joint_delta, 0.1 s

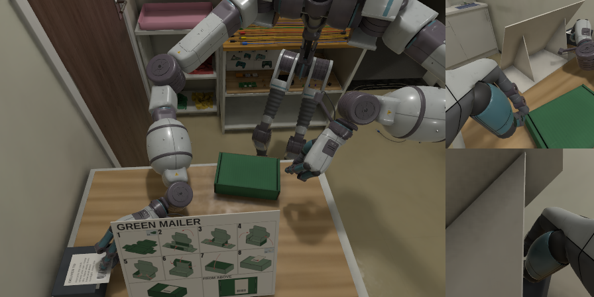R joints 93 30 -87 66 -32 -65 124, 1056 -270 95, 83 -25 -50, 40 -35 85, 0, tips 22 45 154, 25 67 156, 8 55 93. L joints 98 61 -78 134 44 -65 94, 621 103 163, 4 -42 -91, -99 -10 0, 0, tips 19 -49 149, 31 -59 153, 9 -56 78. Torso joints 427. Base. Camera 1091 73 818, -56 -24 -79, -40 91 1

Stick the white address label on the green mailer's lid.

R502503502507503498494500t500503499i500496499m500500500 Lt502509502i496493502m500500501 B500500500
